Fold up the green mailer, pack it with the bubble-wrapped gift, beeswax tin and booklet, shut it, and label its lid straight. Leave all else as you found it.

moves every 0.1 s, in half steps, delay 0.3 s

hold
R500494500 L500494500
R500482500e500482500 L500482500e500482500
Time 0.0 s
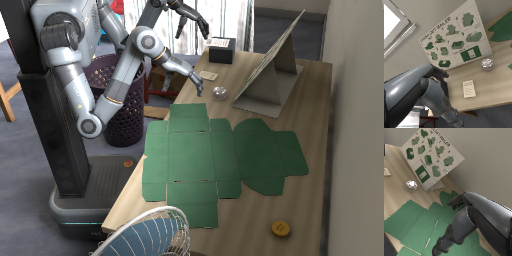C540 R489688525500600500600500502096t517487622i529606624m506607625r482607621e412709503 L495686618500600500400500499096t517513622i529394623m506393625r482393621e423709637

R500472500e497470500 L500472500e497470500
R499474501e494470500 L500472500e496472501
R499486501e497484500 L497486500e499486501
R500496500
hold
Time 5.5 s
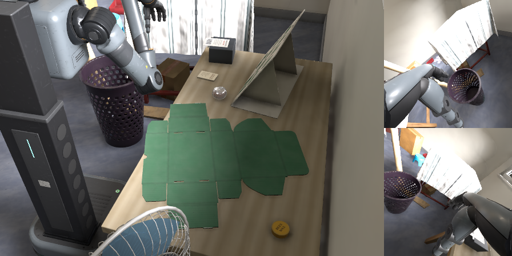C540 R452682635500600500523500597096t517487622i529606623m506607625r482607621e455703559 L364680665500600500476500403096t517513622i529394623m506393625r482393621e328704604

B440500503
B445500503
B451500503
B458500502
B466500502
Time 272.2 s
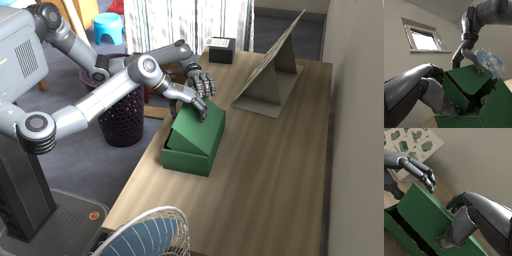C540 R494696498513599499599487494074t518501623i528591625m506591625r483591621e400662436 L503700524515555418473582550068t518491625i528406625m506406625r483406621e406702580

R500526500500500483500t499504501 L506534494t497529492
R500526500500500486500 Lt498528493
R499528501499500490500 Lt498525494
R499528501 Lt498523495
R499526501500500503500i500499500 Lt498522495
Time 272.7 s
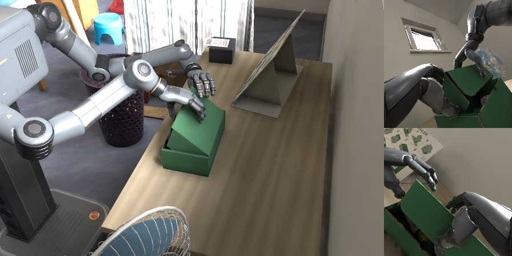C540 R493698498522598499597478494072t517503623i528591625m506591625r483591621e398666434 L503700524515555418473582550069t518492625i528406625m506406625r483406621e406702579

R496524501501500510500i500498500
R497520503500498511500 Lt498522496
R501516501i500496500
hold
Ri499495500m500497500
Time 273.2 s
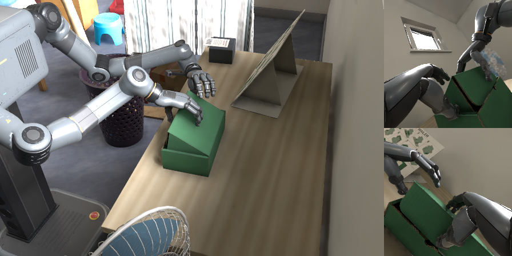C540 R491702499526597499596474494074t516502624i528593624m506592624r483591621e396669433 L503701524515555418473582550068t518490623i528406625m506406625r483406621e406702580

R504512501501500504500i499494501
R507514502501500516500m500496500
R507514502501498530500i499494501 L504526496
R501516504502498537500i499494501m500497501 L508514511
R491522506502500537500e517478523 L514498531
R490528507501500535500m500497501 L516480548
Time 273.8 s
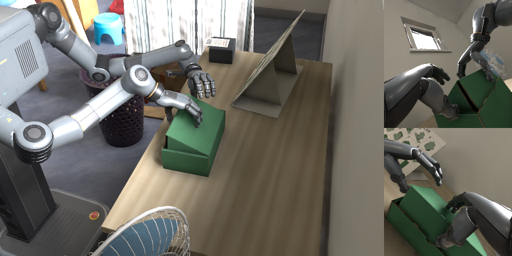C540 R491703499517598499598483494072t517503624i528591624m506592624r483591621e396668434 L503701524515555418472582550067t518490623i528406625m506406625r483406621e406702580

R493528504502500534500i500497500 L515470553t497513498
R496518504502498523500t500498500i500501500 L508470534t499495502
R493522504501498513500i500502500m500496501 L503488511t500491504
Rt500497500i500502500 Lt501491503
Rm500494501
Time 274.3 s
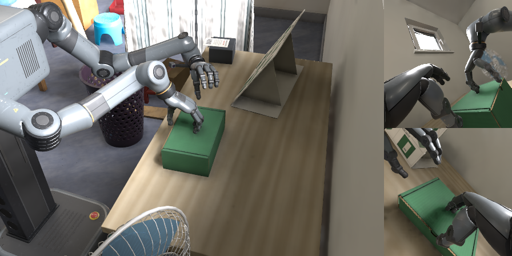C540 R489706500489599501599511494068t516506624i527588625m506593624r483591621e401663440 L506696534514555418472582550088t516511620i528406625m506406625r483406621e408699583

Ri500502500
Rm500493502
Ri500503500
hold
Ri500503499m500492501
Ri500503499 L504506501
Rm500492501
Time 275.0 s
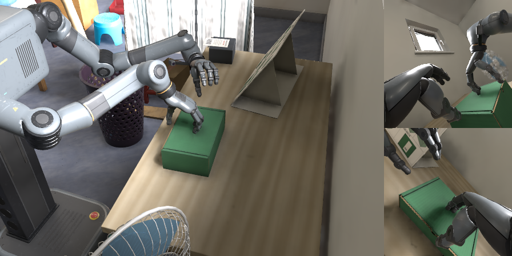C540 R489706500489599500599511494072t516503624i527589625m506593624r483591621e401662441 L506695534514555418472582550078t517500624i528406625m506406625r483406621e409698584

Ri500502500 L504502501
Rm500492501
L503502500
R491512506t500502499i499494500r500495500 L501504516500496500500t500496500i500504500m500504500r500504500
R490486507m500494501 L496504557503486500500t500490500i499509500m500510500r501510500
R491460503501496507500t500503499m500495500r500495500 L493504593506478500500t500488500i499511500m500512500r501512500
